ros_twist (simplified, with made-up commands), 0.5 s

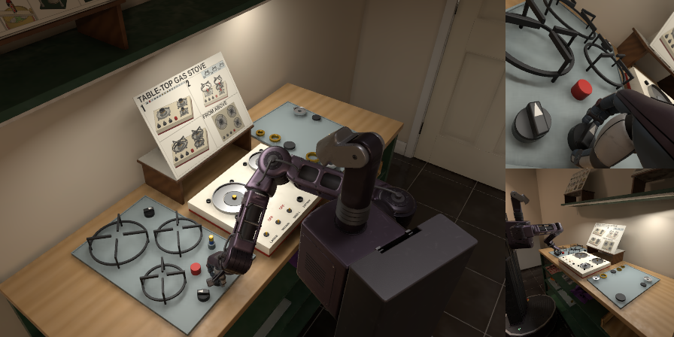R 339 179 824, 0 0 -100, 100 1 0, 33, tips 12 15 105, 20 61 105, 5 60 105, -9 34 55, -18 33 50. Base. Camera -372 504 1873, 65 -41 -64, -53 -85 0

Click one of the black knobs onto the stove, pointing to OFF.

twist: {linear: {x: 0.004, y: -0.004, z: 0.024}, angular: {x: 0.00, y: 0.00, z: 0.02}}
gripper: {position: 0.014}
thumb: {thumb_x: 0.002, thumb_y: 0.026, thumb_z: -0.006}
index: {index_x: -0.002, index_y: -0.014, index_z: -0.004}
middle: {middle_x: -0.002, middle_y: -0.013, middle_z: -0.002}
ring: {ring_x: 0.000, ring_y: 0.000, ring_z: -0.009}
little: {little_x: 0.002, little_y: 0.000, little_z: -0.005}
cmd_vel: {linear: {x: 0.000, y: 0.000}, angular: {z: 0.000}}
